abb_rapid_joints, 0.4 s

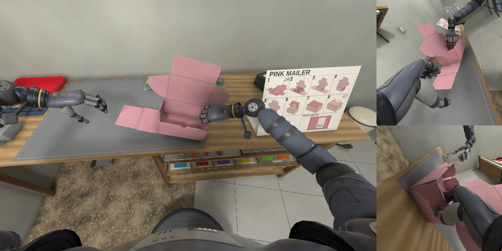R joints 36 41 -43 96 92 -51 -82, 554 -103 64, 47 30 -83, -16 95 26, 3, tips 16 41 123, 22 61 125, 4 58 125, -13 56 121, -28 57 110. L joints 44 76 -43 90 132 -66 -70, 498 349 177, 11 -33 -94, -34 88 -34, 70, tips 15 -4 125, 21 -90 125, 4 -89 125, -12 -90 122, -28 -92 108. Torso joints 634. Base. Head -2 52. Camera 124 -2 579, 62 -2 -79, -3 -100 0
T_ROB_R: MoveAbsJ [36.0,40.7,-42.6,96.4,92.0,-51.4,-81.8], vmax, fine, tool0;
T_ROB_R: g_MoveTo 3.3;
T_ROB_R: Set_thumb [15.9,41.1,123.2];
T_ROB_R: Set_index [21.6,60.9,125.2];
T_ROB_R: Set_middle [4.3,57.9,125.3];
T_ROB_R: Set_ring [-12.8,55.6,121.1];
T_ROB_R: Set_little [-28.0,56.6,109.5];
T_ROB_L: MoveAbsJ [44.4,75.7,-43.4,89.8,132.4,-66.3,-70.0], vmax, fine, tool0;
T_ROB_L: g_MoveTo 69.9;
T_ROB_L: Set_thumb [15.1,-4.4,124.6];
T_ROB_L: Set_index [20.8,-89.6,125.4];
T_ROB_L: Set_middle [4.4,-89.0,125.3];
T_ROB_L: Set_ring [-12.2,-89.9,121.6];
T_ROB_L: Set_little [-27.6,-91.7,108.4];
Set_torso [634.5];
Set_base [0.0,0.0,0.0];
Set_head [-1.7,52.1];

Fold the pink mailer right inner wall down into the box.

T_ROB_R: MoveAbsJ [31.8,39.7,-37.4,91.4,103.3,-52.6,-94.1], vmax, fine, tool0;
T_ROB_R: g_MoveTo 0.0;
T_ROB_R: Set_thumb [17.9,69.1,109.2];
T_ROB_R: Set_index [20.5,44.4,118.9];
T_ROB_R: Set_middle [4.8,46.9,120.3];
T_ROB_R: Set_ring [-12.2,51.5,119.5];
T_ROB_R: Set_little [-27.9,56.6,109.5];
T_ROB_L: MoveAbsJ [37.5,71.2,-42.3,77.3,142.9,-69.1,-87.8], vmax, fine, tool0;
T_ROB_L: g_MoveTo 70.4;
T_ROB_L: Set_thumb [15.3,-4.2,124.6];
T_ROB_L: Set_index [21.6,-89.8,125.3];
T_ROB_L: Set_middle [4.4,-89.2,125.3];
T_ROB_L: Set_ring [-12.2,-89.7,121.6];
T_ROB_L: Set_little [-27.6,-91.6,108.5];
